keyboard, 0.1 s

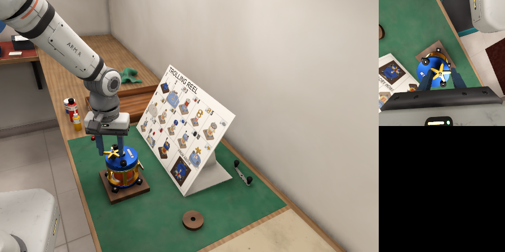R -193 505 604, 0 100 0, -100 0 -3, 45. Base. Camera 1450, 4 55 83, 100 -7 0

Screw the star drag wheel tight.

> w1 e6 x10
